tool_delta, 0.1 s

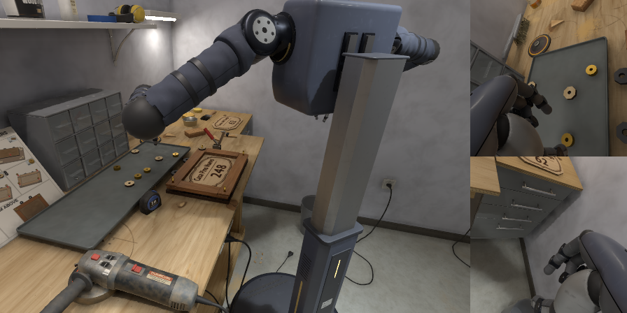R 472 422 1340, 0 100 0, -60 0 80, 18, tips 15 24 125, 15 69 126, 6 44 74, -9 40 66, -21 39 60. L -298 405 946, 0 100 0, 31 0 -95, 27, tips 15 -18 124, 15 -76 126, 6 -43 74, -10 -41 66, -22 -39 59. Base. Camera 586, 2 45 90, 100 -4 0

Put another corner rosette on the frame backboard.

R500500500500500500501t500500500i500499500m500500500l500500499 L453526505500500500499t500499500m500500500r500500500l500500500 B500500500
